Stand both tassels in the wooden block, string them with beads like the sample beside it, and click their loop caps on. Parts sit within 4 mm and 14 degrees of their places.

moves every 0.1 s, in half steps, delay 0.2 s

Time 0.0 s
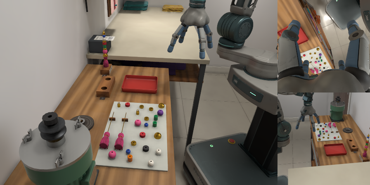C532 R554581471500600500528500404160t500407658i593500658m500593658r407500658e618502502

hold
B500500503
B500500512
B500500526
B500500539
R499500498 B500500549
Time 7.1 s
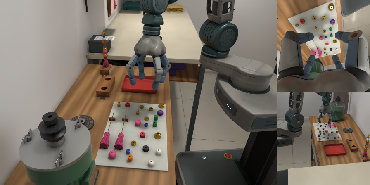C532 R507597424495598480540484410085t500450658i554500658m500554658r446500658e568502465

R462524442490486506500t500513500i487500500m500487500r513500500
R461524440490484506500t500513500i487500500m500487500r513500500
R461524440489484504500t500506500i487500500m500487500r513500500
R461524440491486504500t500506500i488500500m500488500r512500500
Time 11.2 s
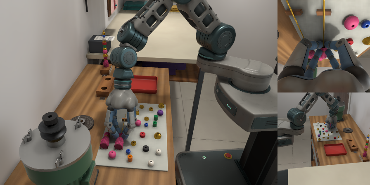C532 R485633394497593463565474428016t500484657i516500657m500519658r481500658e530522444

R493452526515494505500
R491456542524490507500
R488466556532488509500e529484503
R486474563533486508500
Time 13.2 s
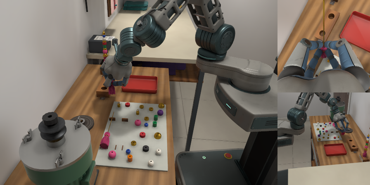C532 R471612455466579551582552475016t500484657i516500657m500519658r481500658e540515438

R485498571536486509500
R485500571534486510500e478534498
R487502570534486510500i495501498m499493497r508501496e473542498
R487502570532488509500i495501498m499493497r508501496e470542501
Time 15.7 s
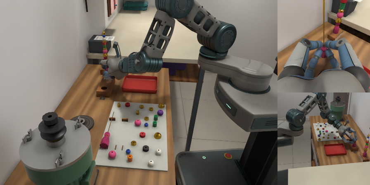C532 R463617489446544572575564518017t500483657i517500657m500519658r481500658e527532439

Ri497501499m499494498r507501497
R500508500i497501499m499494497r507501497
R500516500i497501499m498494497r507501497
R500520500i497501499m498494498r506501498
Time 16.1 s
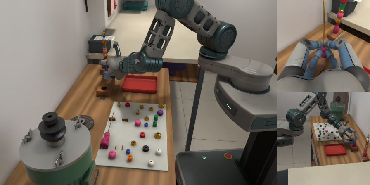C532 R463617489446544572575564518017t500483657i517500657m500519658r481500658e527532439

R502518499i497501499m498494498r506501498
R500514500i497501499m498494498r507501498
R500510500i497501499m498494497r507501497
Ri497501499m498494497r507501497
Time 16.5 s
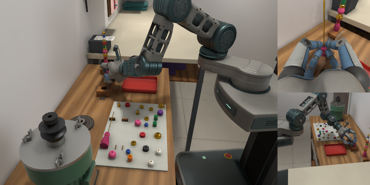C532 R463621489446544572575564518017t500483657i517500657m500519658r481500658e526534438

Ri497501499m498494497r506501497
Ri497501499m498494497r506501497
Ri497501498m498494497r506501497
Ri497501498m498494497r506501497
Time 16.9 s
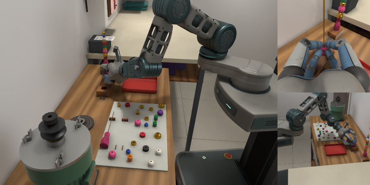C532 R463622489446544572575564518017t500483657i517500658m500519658r481500658e525536438

Rt500501500i499501500m499497499r503501499
Rt500499500i500500501m500500501r500500501
Rt500498500i502500500m500502500r498500500
Rt500496500i504500500m500504500r496500500
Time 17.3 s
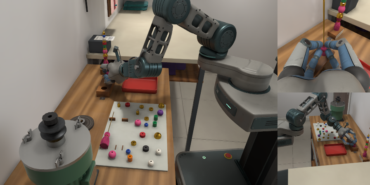C532 R463622489446544572575564518017t500483658i517500658m500519658r481500658e525536438

Rt500494500i506500500m500506499r495500499
Ri505500500m500504499
Rm500501499r499500499
hold
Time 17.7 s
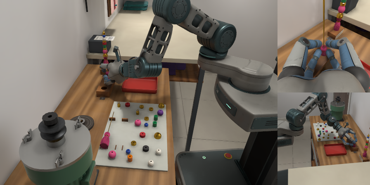C532 R463622489446544572575564518027t500478658i522500658m500524658r477500658e525535438

R507494491
R519484473
R527474453496502500500
R524468441488506496500
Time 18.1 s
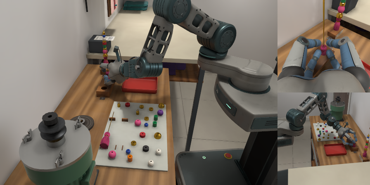C532 R464621488446544572575564518029t500476658i524500658m500524657r476500657e525535438

R517470435477510492500
R509478432470512490500
R502484430466514490500
R498490430464514491500
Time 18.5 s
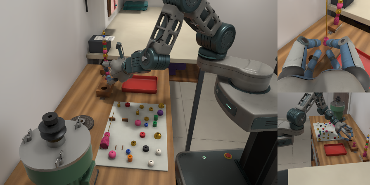C532 R469616476450553569578563508029t500476658i524500658m500524657r476500657e532526434

R498490430466514490500
R501492431465514488500
R501492431465514488500
R499492432464514491500
